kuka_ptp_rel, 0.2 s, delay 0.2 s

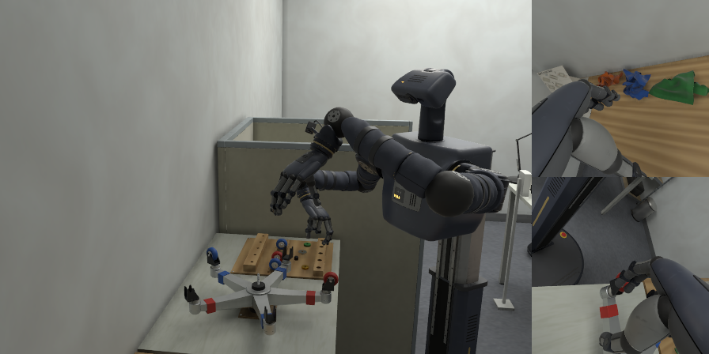R joints -45 46 42 133 99 -96 -96, 218 -336 983, 17 6 -98, -30 95 1, 64, tips 14 7 124, 24 86 125, 6 86 125, -10 40 66, -22 40 59. L joints 103 32 -73 103 71 -98 66, 546 96 1280, 0 0 -100, -100 0 0, 96, tips 15 12 123, 21 -106 124, 4 -106 125, -13 -107 122, -28 -104 102. Torso joints 790. Base. Camera 1134 1150 1672, -42 -87 -26, -90 43 0

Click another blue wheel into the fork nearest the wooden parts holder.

R: PTP_REL {A1 -1.16, A2 -4.66, A3 5.31, A4 -4.86, A5 -1.50, A6 2.15, A7 3.83}
R: GRIP(63.9)
